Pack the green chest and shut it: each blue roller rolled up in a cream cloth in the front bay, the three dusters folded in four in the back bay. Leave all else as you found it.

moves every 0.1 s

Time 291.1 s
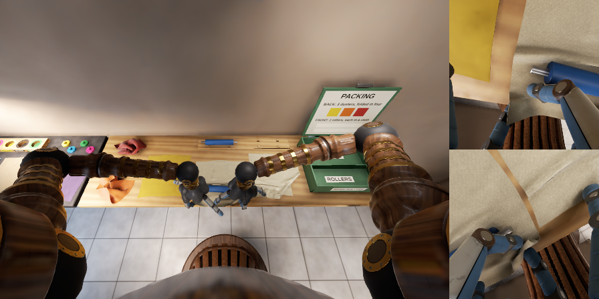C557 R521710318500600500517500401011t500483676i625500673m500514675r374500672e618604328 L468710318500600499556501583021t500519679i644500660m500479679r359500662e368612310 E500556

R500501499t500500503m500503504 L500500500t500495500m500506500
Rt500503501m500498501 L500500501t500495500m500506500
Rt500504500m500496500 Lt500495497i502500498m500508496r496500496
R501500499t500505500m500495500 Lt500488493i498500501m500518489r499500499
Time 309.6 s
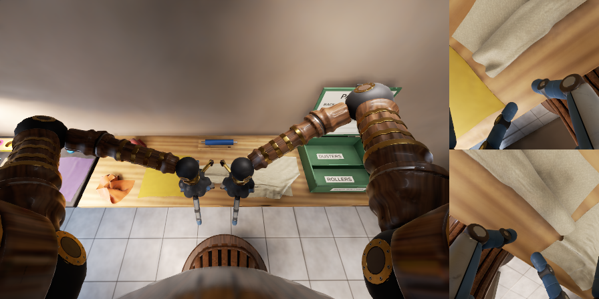C557 R516701322500600509599501489040t500470679i646500657m500530679r354500658e604581343 L470701322501600509600499510040t500530679i646500658m500471679r354500657e373594325 E500556

R501500475 L501500474
R501500483 L500500482
R501502491 L500502491
R500504496 L500504496
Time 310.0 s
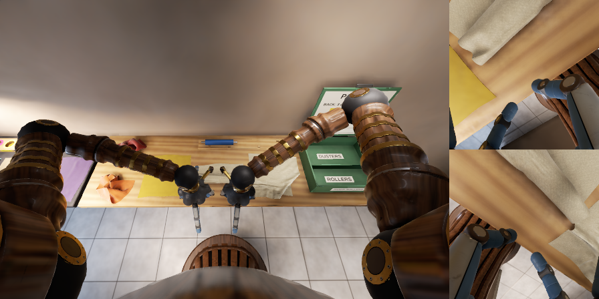C557 R516701316500600509599501489040t500470679i646500658m500530679r354500658e603585343 L470701316500600509600499510040t500530679i646500658m500471679r354500657e373597324 E500556

R500505499 L500505499
R500505500 L501504500
R500502503 L501502503
R501499507e499493502 L500500507
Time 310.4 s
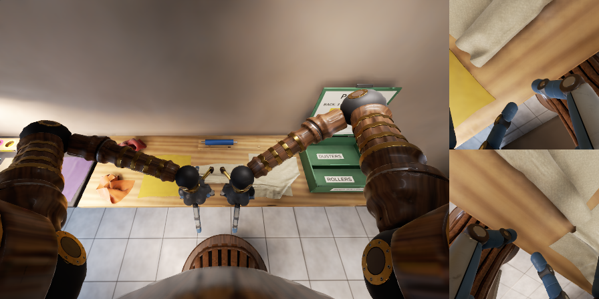C557 R516703317500600509599501489040t500470679i646500658m500530679r354500658e603586342 L470703317500600509600499510040t500530679i646500658m500471679r354500657e373597324 E500556

R501499511 L500499512
R500499514 L500499514
R500499514 L501499514
R501500512 L501500512
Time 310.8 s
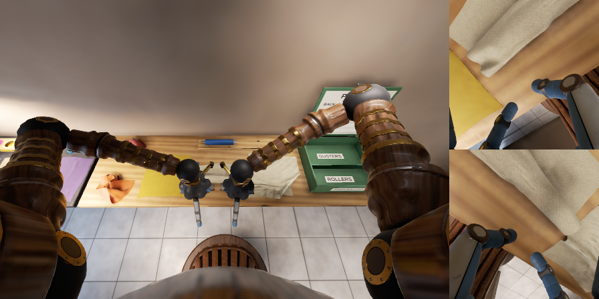C557 R516702323500600509599501489040t500470679i646500658m500530679r354500658e603582343 L470702323500600508600499510040t500530679i646500658m500471679r354500657e373595325 E500556

R501501512 L501501511
R501502512 L500502511
R500503512 L500503512
R500504512 L500504512
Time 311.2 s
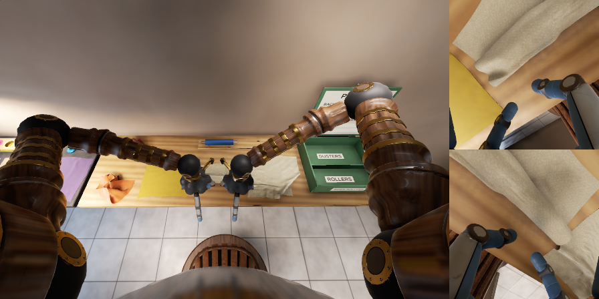C557 R516704328500600509599501489040t500470679i646500658m500530679r354500658e603581343 L470704329500600508600499510040t500530679i646500658m500471679r354500657e374594326 E500556

R500504510 L500503511
R500501509 L500501509
R500492505 L501492505
R501484502 L501485502
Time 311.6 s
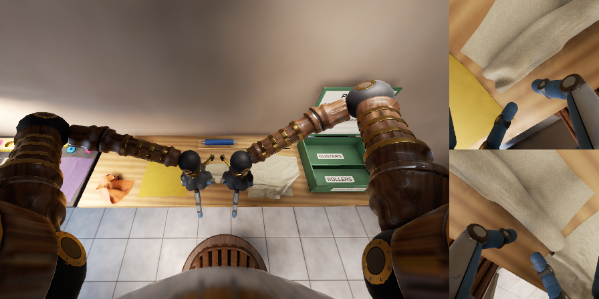C557 R516702332500600509599501489040t500470679i646500658m500530679r354500658e603580343 L470702332500600508600499510040t500530679i646500658m500471679r354500657e374592326 E500556

R501488500 L500488500
hold
hold
hold
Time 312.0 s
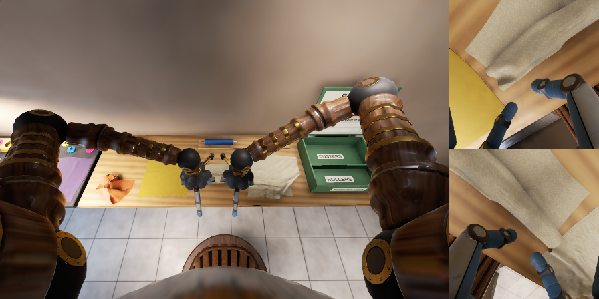C557 R516701332500600509599501489040t500470679i646500658m500530679r354500658e604577344 L470700332500600509600499510040t500530679i646500658m500471679r354500657e374590327 E500556

R500499507 L501499507
R500499514 L501499515
R501499516 L500499516
R501500513 L500500513
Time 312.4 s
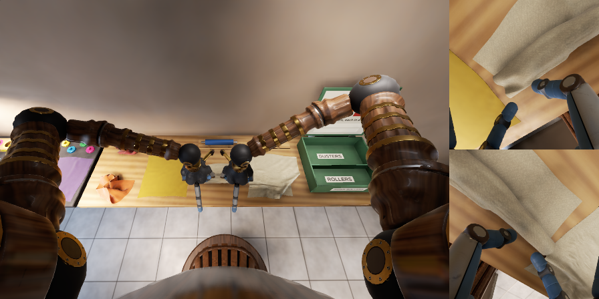C557 R516700338500600509599501489040t500470679i646500657m500530679r354500658e604576344 L470700338500600508600499510040t500530679i646500658m500471679r354500657e374589328 E500556

R501501507 L500501506
R500503500 L500503501
R500505498 L501505498
R500505499 L501504499
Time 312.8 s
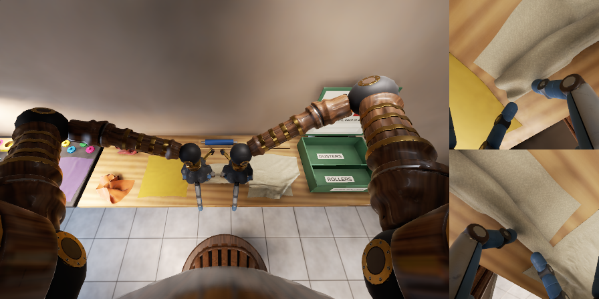C557 R516702339500600509599501489040t500470679i646500658m500530679r354500658e604577344 L470702339500600509600499510040t500530679i646500658m500471679r354500657e375589328 E500556

R501502503 L500502503
R501499507 L500500507
R501500512t500499500 L501499511
R501500515 L500499514
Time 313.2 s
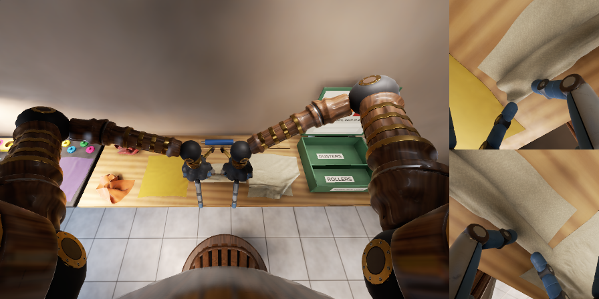C557 R516702343499600509599502489039t500471678i646500658m500530679r354500658e604576344 L470702343501600509600499509039t500529678i646500658m500471679r354500657e375589329 E500556

R501501515 L500501515
R501502513 L500502513
R501503512t500498501 L499503512
R501504512 L499504512
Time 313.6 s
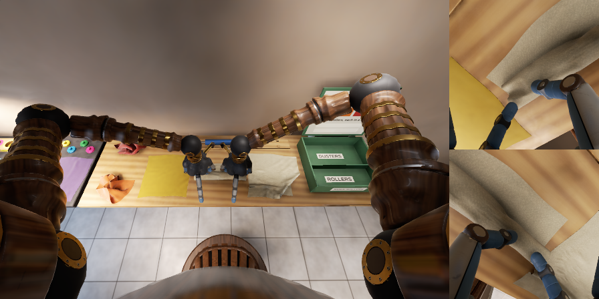C557 R516702349499600509599502489038t500472677i646500658m500530679r354500658e604575344 L470702350501600509600498509039t500529678i646500658m500471679r354500657e376588330 E500556

R501506512t500497502 L499506512
R502507512 L498508512
R502508511t500495503 L498509511t500502502
R501507508 L498508508t500503502
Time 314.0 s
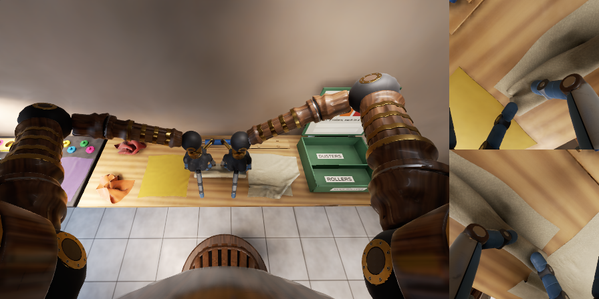C557 R516704355499600509599502489040t500471679i646500657m500530679r354500658e603575344 L470703355502600509599498510039t500529678i646500658m500471679r354500657e377587331 E500556

R501498504t500495503 L498500503
R500485502t500499500 L500486501t500501501
R500486499t500502499 L501486500t500499500
hold
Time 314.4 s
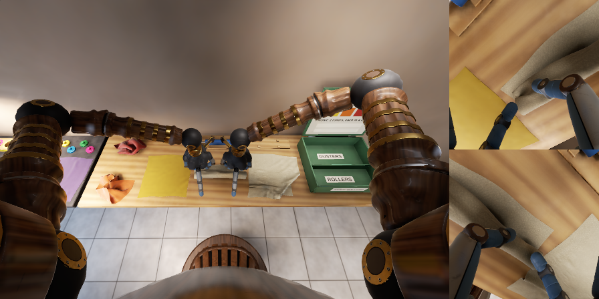C557 R516700355500600509599501489041t500469679i646500658m500530679r354500658e603572344 L470700356500600509600499510041t500530680i646500658m500471679r354500657e377585331 E500556

R501499499 L500499499t500499499
hold
hold
hold
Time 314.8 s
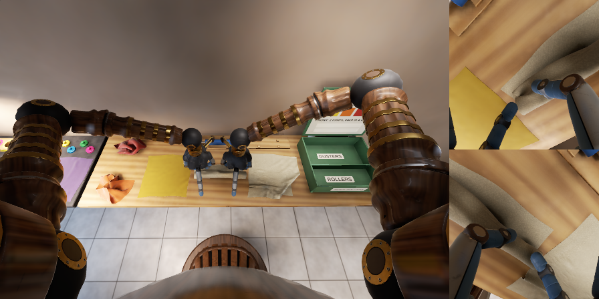C557 R516700355500600509599501489041t500470679i646500657m500530679r354500658e603572344 L470700356500600509600499510040t500530679i646500658m500471679r354500657e378585331 E500556

R500499489 L501499488
R500499479e500501500 L501499478
R501499477e499501500 L500499476
R501500481 L500499481e497505496
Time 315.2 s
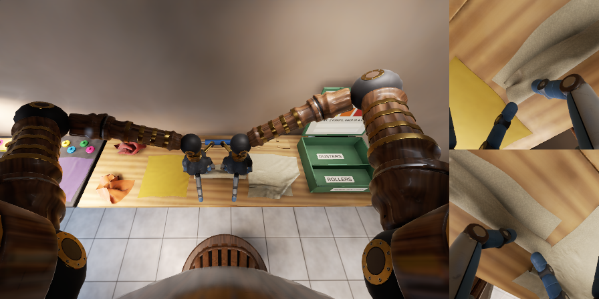C557 R516700348500600509599501489041t500470679i646500657m500530679r354500658e603573344 L470701348500600509600499510040t500530679i646500658m500471679r354500657e376586330 E500556

R500502489 L501501489e499507497
R500504496 L501504495
R500505499 L500505499
R501505499 L500505500
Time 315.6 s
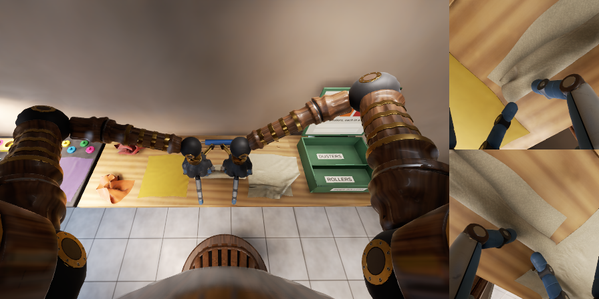C557 R516702346500600509599501489040t500470679i646500657m500530679r354500658e603574344 L470702346500600509600499510040t500530679i646500658m500471679r354500657e376589329 E500556

R501502503 L500502503
R501500507 L500500507
R501500512 L500500512
R501500515 L500500515
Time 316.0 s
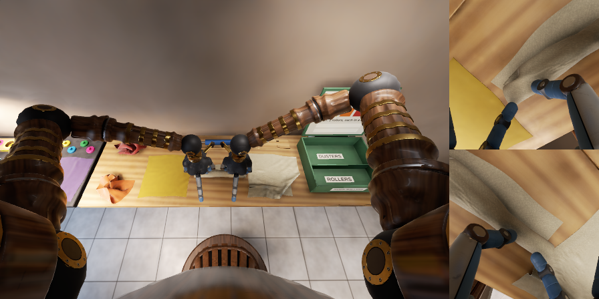C557 R516702351499600509599502489040t500470679i646500657m500530679r354500658e603574345 L470702351501600509600499509039t500529678i646500658m500471679r354500657e376588330 E500556

R501501515 L500500515t500501501
R501502514 L500501514
R501503513 L500503513
R501504513 L500504512
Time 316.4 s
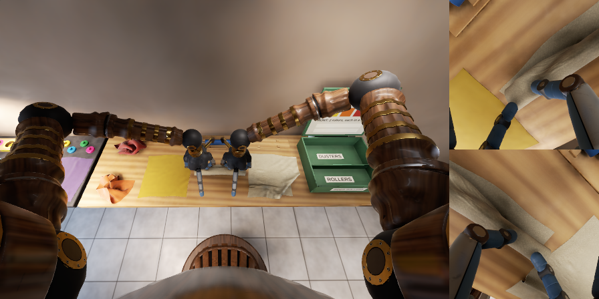C557 R516702357499600509599502489039t500471678i646500657m500530679r354500658e603573345 L470702357501600509600498510039t500529678i646500658m500471679r354500657e378587331 E500556

R501505513 L499506513t500502501
R501506512 L500507513
R501506511 L500507511t500502501
R500503509 L500504508t500502501
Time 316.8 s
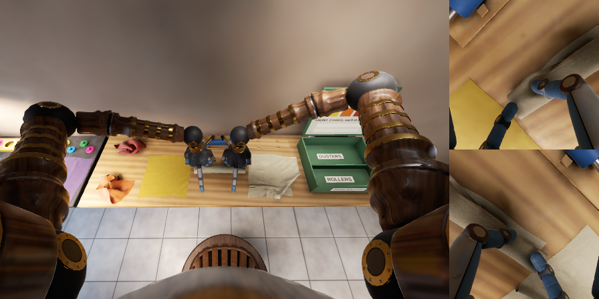C557 R516705362500600508599501489040t500470679i646500657m500530679r354500658e601574345 L470705362501600508600499510040t500530679i646500658m500471679r354500657e379588332 E500556

R500493505 L500493505
R500484502 L500484502t500499500
R501487500 L501487500
R501495499 L501495499
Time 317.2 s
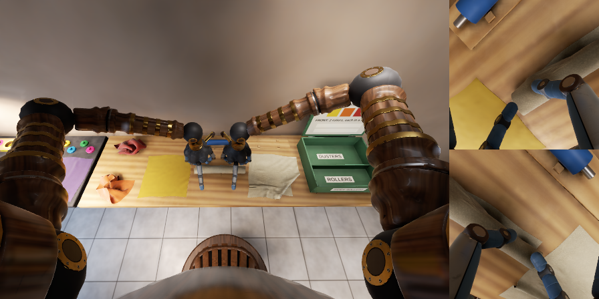C557 R516700364500600509599501489040t500470679i646500657m500530679r354500658e602571345 L470701364500600509600499510040t500530679i646500658m500471679r354500657e379585333 E500556

hold
hold
hold
hold
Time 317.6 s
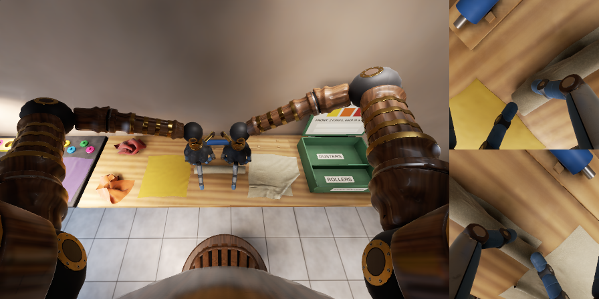C557 R516701363500600509599501489040t500470679i646500657m500530679r354500658e602571345 L470701364500600509600499510040t500530679i646500658m500471679r354500657e379585332 E500556

R500499488 L500498488
R500499478 L500498478
R501499475 L500499475
R501499479 L500500479
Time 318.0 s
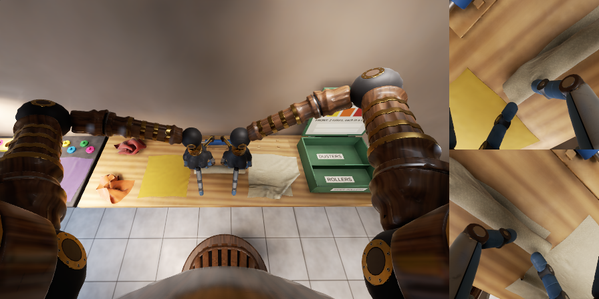C557 R516700355500600509599501489040t500470679i646500657m500530679r354500658e603572345 L470700356500600509600499510040t500530679i646500658m500471679r354500657e378585331 E500556

R500502488 L501502488
R500504496 L501504495
R500505499 L500505499
R500504500 L500504500
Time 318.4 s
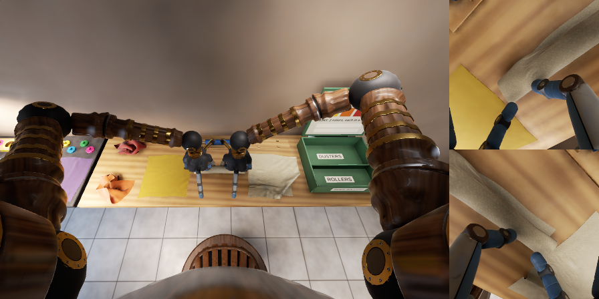C557 R516702354500600509599501489040t500470679i646500657m500530679r354500658e603573344 L470702354500600509600499510039t500529679i646500658m500471679r354500657e377587330 E500556

R500502503 L501502503
R501500507 L500500507t500501500
R501499512 L500500512
R501499516 L500500515
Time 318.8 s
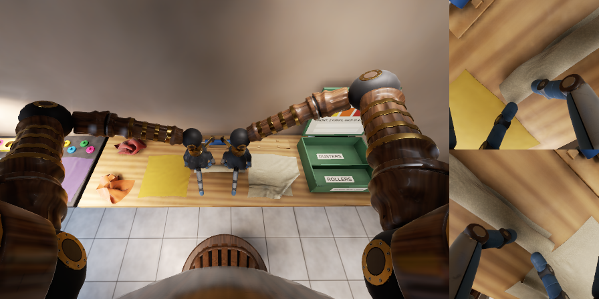C557 R516702358500600509599501489040t500470679i646500657m500530679r354500658e602573345 L470702358500600509600499510039t500529679i646500658m500471679r354500657e378586332 E500556

R501500516 L500500515
R501501513 L500501514
R501502512 L500502513
R501504512 L500503513t500502501
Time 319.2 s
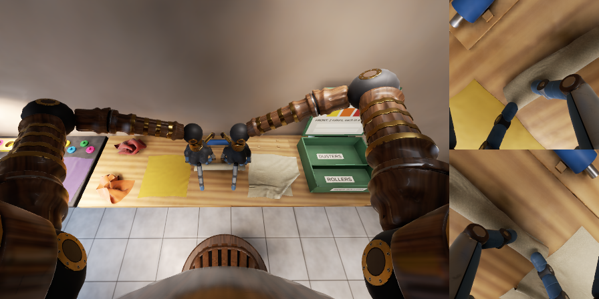C557 R516702364499600509599502489040t500471679i646500657m500530679r354500658e602573345 L470702364501600508600498510039t500529678i646500658m500471679r354500657e380586333 E500556

R501505513 L500505513
R501506513 L500506513
R501506511 L500506511
R501504508 L500503509t500502501
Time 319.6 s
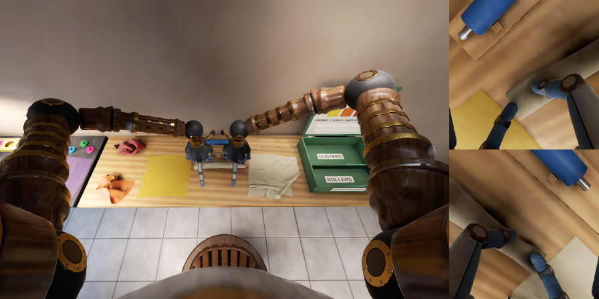C557 R516704370500600508599501489040t500470679i646500657m500530679r354500658e600574345 L470705370500600508600499510040t500530679i646500658m500471679r354500657e382586333 E500556

R501493505 L500492505
R500484502 L501483502t500499500
R500487499 L501487500
R500495499 L500495500
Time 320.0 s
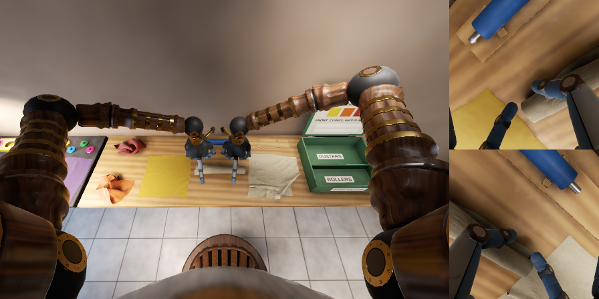C557 R516700371500600509599501489040t500470679i646500657m500530679r354500658e600571346 L470700371500600509600499510040t500530679i646500658m500471679r354500657e382584334 E500556

hold
hold
hold
hold
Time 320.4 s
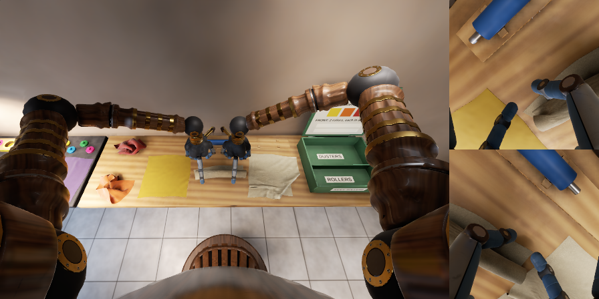C557 R516700371500600509599501489040t500470679i646500657m500530679r354500658e600571345 L470700371500600509600499510040t500530679i646500658m500471679r354500657e382584334 E500556

hold
hold
hold
hold
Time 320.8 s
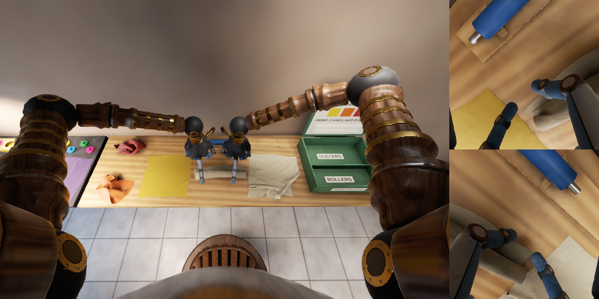C557 R516700371500600509599501489040t500470679i646500657m500530679r354500658e600571345 L470700371500600509600499510040t500530679i646500658m500471679r354500657e382584334 E500556

R501499483 L500500483
R501499466 L501500466
R500499457 L501499457e490509491
R500500456 L500499455e491509491
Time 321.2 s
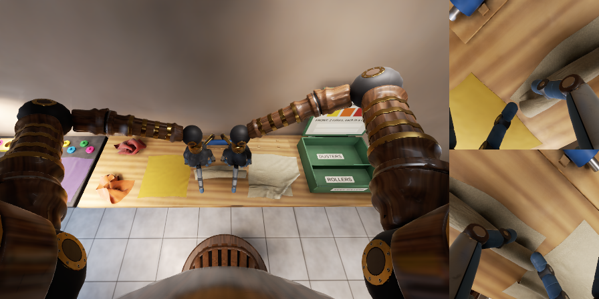C557 R516700357500600509599501489040t500470679i646500657m500530679r354500658e602571345 L470700357500600509600499510040t500530679i646500657m500471679r354500657e378585332 E500556

R500501463 L500500463
R500501474 L501501474
R501503486 L500503486
R501504495 L500504495
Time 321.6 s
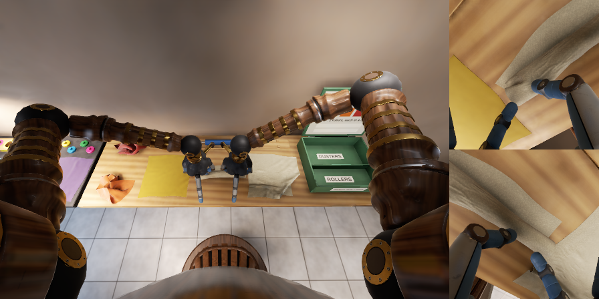C557 R516701348500600509599501489040t500470679i646500657m500530679r354500658e603574344 L470701348500600509600499510040t500530679i646500657m500471679r354500657e376587330 E500556

R500505498 L501505498
R500504499 L501504499
R501502502 L500502502t500501500
R501501505 L499501506
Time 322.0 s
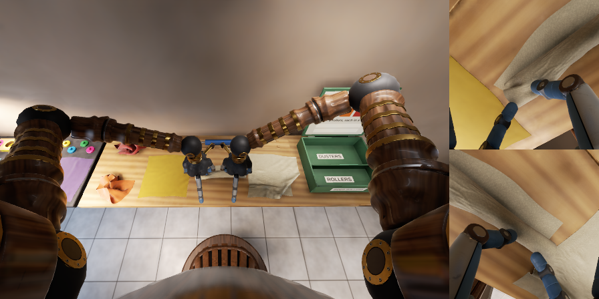C557 R516703349499600509599502489040t500471679i646500657m500530679r354500658e603575345 L470703349501600509600498509039t500529678i646500657m500471679r354500657e376588330 E500556

R501500509 L499500510
R501500512 L499500512t500502501
R501500512 L500500512
R501501510 L500501511
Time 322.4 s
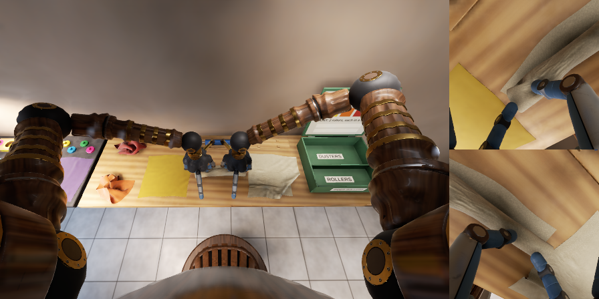C557 R516702354499600509599502489040t500471679i646500657m500530679r354500658e603574345 L470702354501600509600498510039t500529678i646500657m500471679r354500657e377587330 E500556

R501501509 L500502510t500502501
R501501509 L500501509
R501502509 L500502509
R501502508t500499500 L500502508
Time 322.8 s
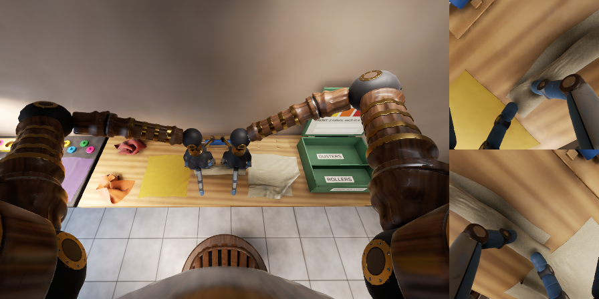C557 R516703358499600509599502489040t500471679i646500657m500530679r354500658e602573345 L470702358501600509600498510039t500529678i646500657m500471679r354500657e378587331 E500556

R501502507 L500503507t500503502
R500502506 L500503506
R500502505t500499501 L500502505
R500501503 L500502503
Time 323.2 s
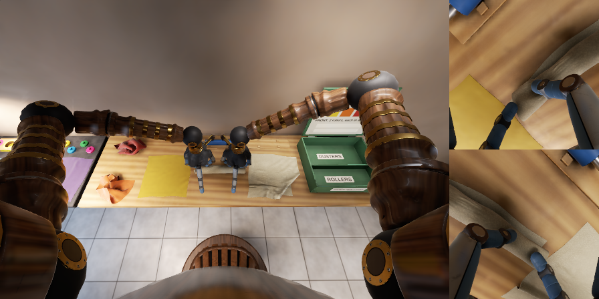C557 R516703361500600509599501489040t500470679i646500657m500530679r354500658e602574345 L470703361501600509600498510040t500530679i646500657m500471679r354500657e379587332 E500556

R500500501 L500502501
hold
hold
hold
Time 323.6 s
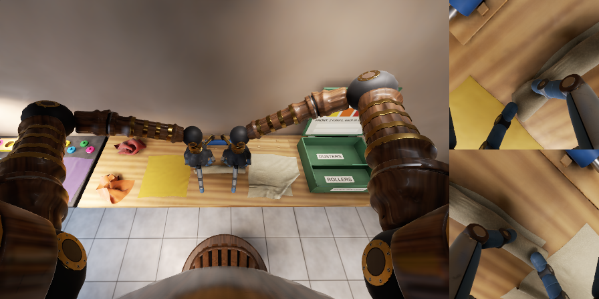C557 R516703361500600509599501489040t500470679i646500657m500530679r354500658e601574345 L470703361501600509600499510040t500530679i646500657m500471679r354500657e379587332 E500556

R501497499e496495502 L501497499t500502500
R501494499e496494502 L501494499
R500493499t500501500e499495501 L500493499t500500499
R500494498e501498500 L500494498t500498500
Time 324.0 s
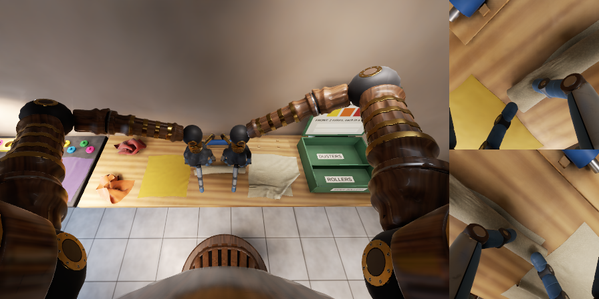C557 R516701361500600509599501489041t500470679i646500657m500530679r354500658e601571345 L470701361500600509600499510042t500531679i646500657m500471679r354500657e379585332 E500556

R500496493 L501496493t500498500
R501498487 L501498487
R501499484 L500499483
R500500484 L500499483
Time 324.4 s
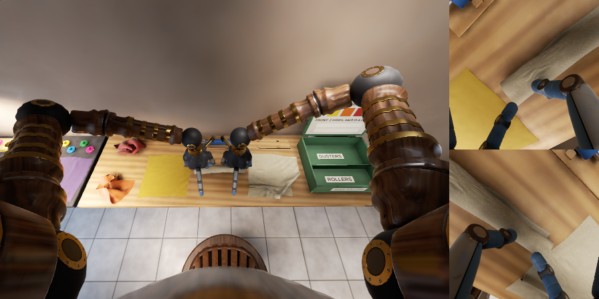C557 R516700356500600509599501489040t500470679i646500657m500530679r354500658e602571345 L470700355500600509600499510040t500530679i646500657m500471679r354500657e378585331 E500556

R500502489 L500502489
R500504495 L500504496
R500505499 L500505499
R501504500 L501504499
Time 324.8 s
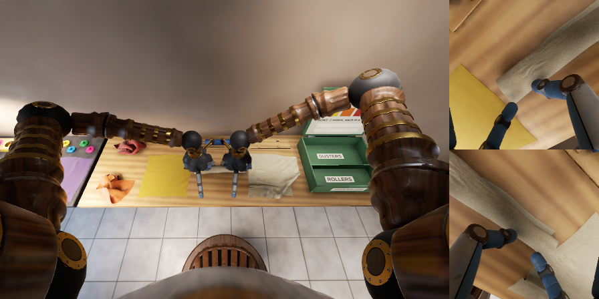C557 R516702354500600509599501489040t500471679i646500657m500530679r354500658e602572345 L470702354500600509600499510040t500530679i646500657m500471679r354500657e377586331 E500556

R501501502 L501502502
R501500505t500499500 L500500505
R501499509 L500499509t500501500
R501499512 L500499511
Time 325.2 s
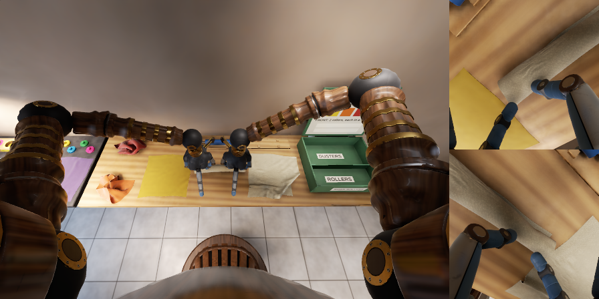C557 R516702357500600509599501489040t500470679i646500657m500530679r354500658e602572345 L470702357500600509600499510039t500529679i646500657m500471679r354500657e378586331 E500556

R501500512 L500500512
R501500510 L500500510t500501500
R501501509 L500500510
R501501509 L500501509t500502501
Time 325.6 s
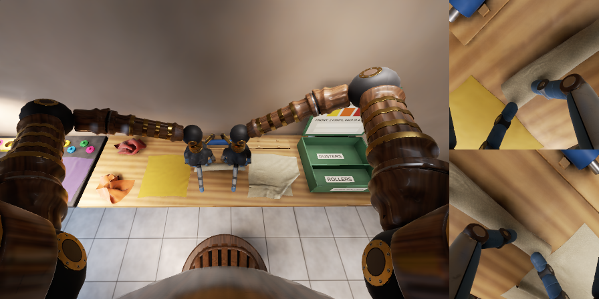C557 R516702362499600509599502489040t500470679i646500657m500530679r354500658e601571345 L470702362501600509600499509039t500529678i646500657m500471679r354500657e379585332 E500556

R501502508 L500501509
R501502508 L500501508
R501503507 L500502507
R501504506 L500503507t500503502
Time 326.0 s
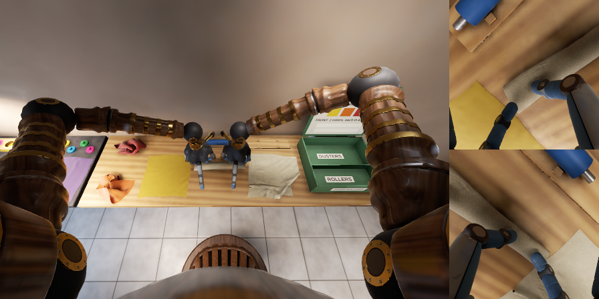C557 R516702366499600509599502489039t500471678i646500657m500530679r354500658e601571346 L470702365501600509600498510039t500529678i646500657m500471679r354500657e380585333 E500556

R502503505 L500503505
R502503503 L500502503
R502501501t500499501 L501500501t500504502
R501498500 L501497500
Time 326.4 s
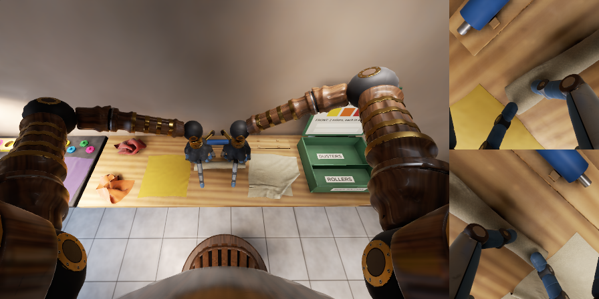C557 R516702368499600509599502489040t500470679i646500657m500530679r354500658e601572345 L470702367501600509600499510039t500529679i646500657m500471679r354500657e380585333 E500556

R501495500 L501495500
R501493499 L500494500t500501500
L500495499t500498499
hold
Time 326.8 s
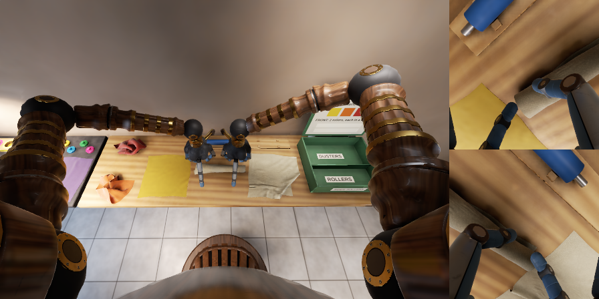C557 R516700367500600509599501489041t500470679i646500657m500530679r354500658e601570345 L470700367500600509600499510041t500531679i646500657m500471679r354500657e380584333 E500556

Rt500501499
hold
hold
hold
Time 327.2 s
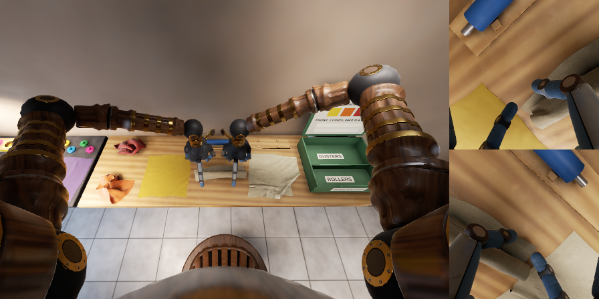C557 R516700367500600509599501489040t500471678i646500657m500530679r354500658e601570345 L470700367500600509600499510040t500530679i646500657m500471679r354500657e380584333 E500556

R500499499
hold
hold
hold
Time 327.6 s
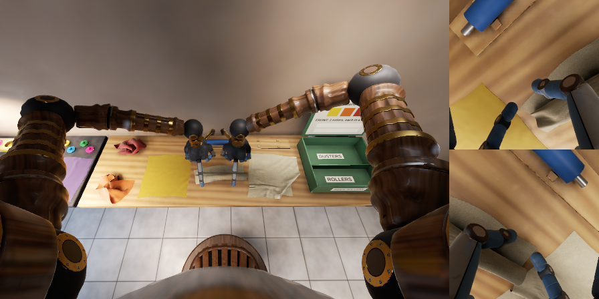C557 R516700368500600509599501489040t500471678i646500657m500530679r354500658e600570346 L470700367500600509600499510040t500530679i646500657m500471679r354500657e380584333 E500556

hold
hold
hold
R501499498 L501499497
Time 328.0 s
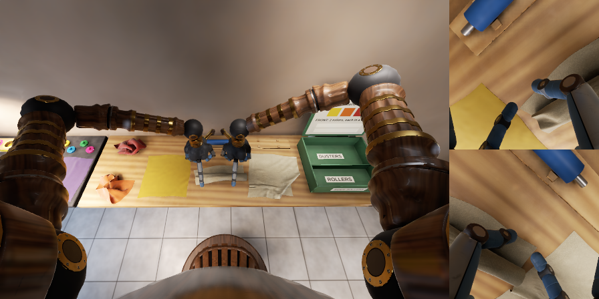C557 R516700368500600509599501489040t500471678i646500657m500530679r354500658e600570346 L470700367500600509600499510040t500530679i646500657m500471679r354500657e380584333 E500556

R500499492 L501499490
R500499485 L501500482
R500499480 L501500475
R499499477 L501499471
